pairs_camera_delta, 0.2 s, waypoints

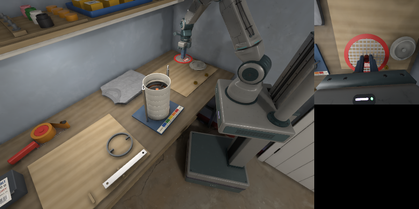R 197 -364 1093, 2 69 72, 61 -58 53, 15. Base. Camera 736, -3 -69 -73

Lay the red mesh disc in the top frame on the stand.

position x=-34 y=+23 z=-96 rotation rx=-0.3 ry=+0.2 rz=+0.0 grip=-15 | base forward=+0 left=+0 turn_left=+0.0
